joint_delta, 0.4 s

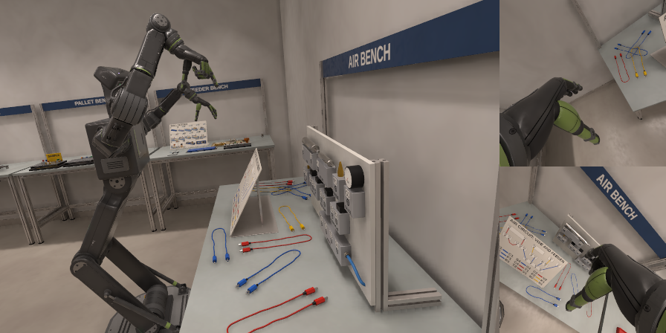R joints 126 54 -64 90 -90 115 -144, 409 -311 584, 0 0 -100, 100 0 0, 72, tips 15 -12 123, 15 105 124, 6 43 74, -10 40 66, -21 39 60. L joints 106 87 -69 105 89 -91 18, 404 448 412, -1 -1 -100, -100 1 1, 96, tips 15 12 123, 21 -106 124, 4 -106 125, -13 -107 122, -28 -104 102. Torso joints 461. Base. Camera 425 -1397 554, 11 96 -25, 98 -14 -11

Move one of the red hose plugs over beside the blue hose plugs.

R496502499495497496494500t500500500i500500500m500500500r500500499l500501500 L499493499499497499504500 B514491495
